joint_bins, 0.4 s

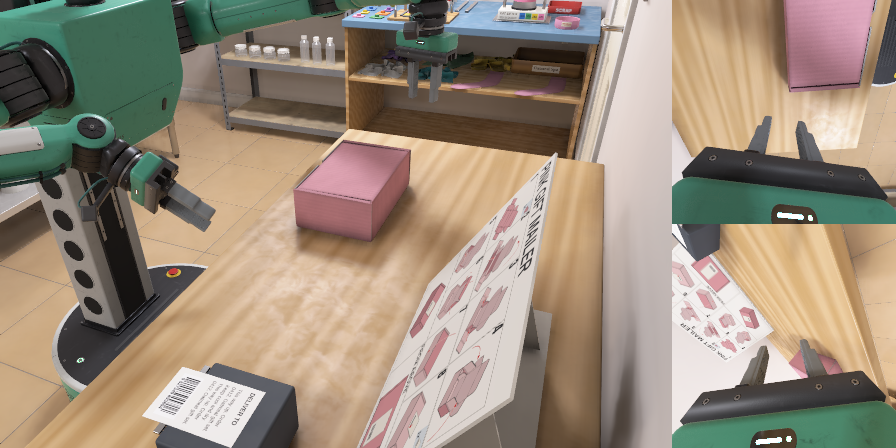R joints 113 82 -122 144 -150 55 13, 508 -307 119, 83 13 -55, -55 40 -73, 46. L joints 102 20 -89 59 97 -100 -65, 743 148 200, 0 0 -100, -97 26 0, 36. Torso joints 509. Base. Camera 994 -895 567, -34 77 -54, 92 38 -3

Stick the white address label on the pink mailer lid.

123 179 140 113 172 86 1 80 128 128 128 128 128 128 128 84 128 128 128 128
